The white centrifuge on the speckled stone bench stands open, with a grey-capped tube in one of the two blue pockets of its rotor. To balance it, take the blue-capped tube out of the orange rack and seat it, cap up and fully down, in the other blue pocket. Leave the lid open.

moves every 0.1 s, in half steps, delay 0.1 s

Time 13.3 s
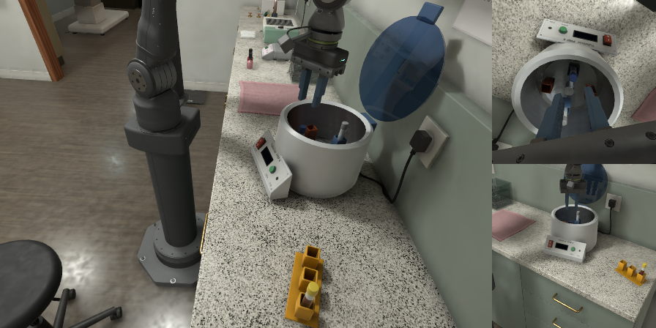C540 R544577401500600500436500577032

hold
hold
hold
hold
hold
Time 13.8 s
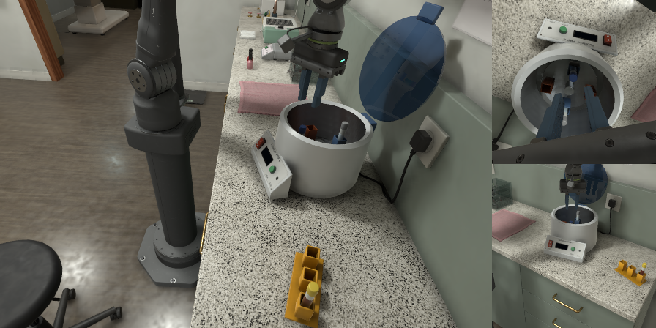C540 R544577401500600500436500577032

done
